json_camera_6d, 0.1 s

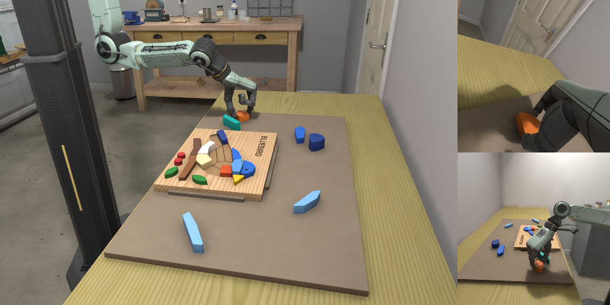R 46 -142 1256, 8 87 48, 92 -25 31, 21, tips 20 27 149, 20 82 150, 8 52 79, -13 50 71. Base. Camera 509, -4 -88 -47
{"arm": {"position": [0.046, -0.142, 1.256], "rotation": [-0.385, -0.420, 0.822, 0.920, -0.247, 0.305], "gripper": 0.021, "thumb": [0.020, 0.027, 0.149], "index": [0.020, 0.082, 0.150], "middle": [0.008, 0.052, 0.079], "ring": [-0.013, 0.050, 0.071]}, "base": [0.000, 0.000, 0.000]}

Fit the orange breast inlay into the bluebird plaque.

{"arm": {"position": [0.045, -0.156, 1.247], "rotation": [-0.377, -0.422, 0.825, 0.923, -0.244, 0.298], "gripper": 0.006, "thumb": [0.020, 0.038, 0.147], "index": [0.022, 0.071, 0.148], "middle": [0.008, 0.053, 0.077], "ring": [-0.013, 0.050, 0.069]}, "base": [0.000, 0.000, 0.000]}
